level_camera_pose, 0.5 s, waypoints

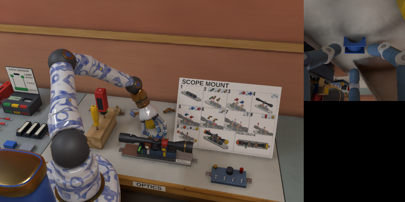R 6 877 1002, 40 89 -22, 81 -23 54, 46, tips 0 -31 146, 27 16 147, -27 16 146. Base. Camera 915, -2 57 82, 100 3 0
R501719500540589478581477554046t500500500i500500500m500500500 B500500500

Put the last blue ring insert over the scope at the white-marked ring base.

R503724499540589478581477554044t500502500i497499500m502499500
